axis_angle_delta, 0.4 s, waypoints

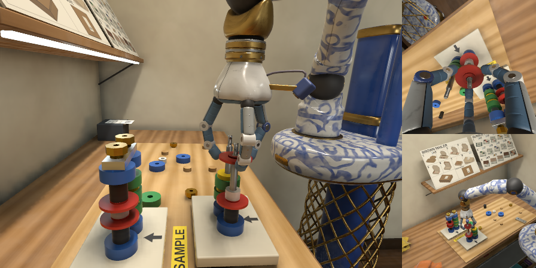R 521 270 171, 0 0 -100, 97 24 0, 51, tips 0 -32 147, 28 17 146, -30 17 146. Base. Camera 713 600 300, -35 -91 -25, -94 35 4

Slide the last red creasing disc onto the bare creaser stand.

position: 0.1 0.0 -5.1; rotation: -0.93 0.24 0.28 0.4; gripper: 3.6; thumb: 0.0 0.8 -0.2; index: -1.0 -0.6 -0.3; middle: 1.3 -0.5 -0.3
base: 0.0 0.0 0.0
